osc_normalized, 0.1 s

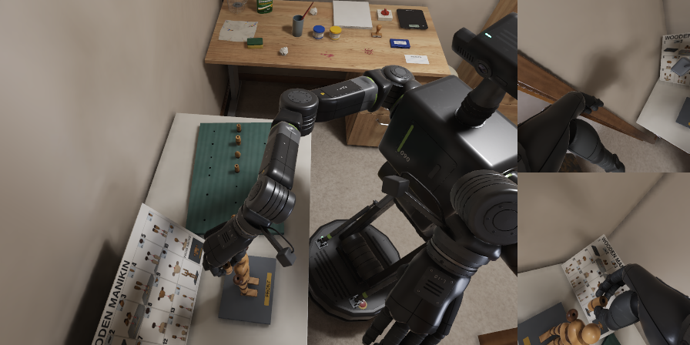R 635 44 353, 5 0 -100, 100 3 5, 12, tips 14 32 124, 24 59 125, 6 59 125, -10 42 56, -22 42 51. L 434 265 527, 0 0 -100, -87 -50 0, 96, tips 15 12 123, 21 -106 124, 4 -106 125, -13 -107 122, -28 -104 102. Base. Camera 649 271 1050, -22 -51 -83, -91 41 -1

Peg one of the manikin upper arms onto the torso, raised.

[-0.014, 0.015, -0.045, 0.000, 0.000, 0.000, 1.00, 0.000, 0.000, 0.000, 0.000, 0.000, 0.000, 0.000, 0.000, 0.000, 0.000, 0.000, 0.000, 0.000, 0.000, 0.000, 0.000, 0.000, 0.000, 0.000, 0.000, 0.000, -1.00, 0.000, 0.000, 0.000, 0.000, 0.000, 0.000, 0.000, 0.000, 0.000, 0.000, 0.000, 0.000, 0.000, 0.000, 0.000, 0.000, 0.000, 0.000]
